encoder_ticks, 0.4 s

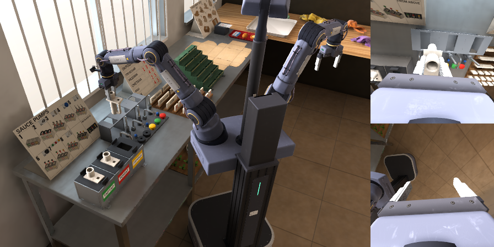R joints 42 -6 -20 87 -11 80 -62, 182 -566 377, 0 0 -100, 0 -100 0, 110. L joints 27 30 -24 65 -1 73 -2, 421 583 264, 1 -3 -100, 71 -71 3, 33. Torso joints 579. Base. Camera -1102 655 1232, 75 -24 -62, -30 -95 0
2524,1984,1821,3041,1919,2962,1345,110,2353,2386,1775,2784,2042,2884,2031,33,579,0,0,2048

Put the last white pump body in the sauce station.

2523,1985,1822,3041,1919,2961,1346,110,2433,2272,1756,2909,2041,2857,1911,22,579,0,0,2048
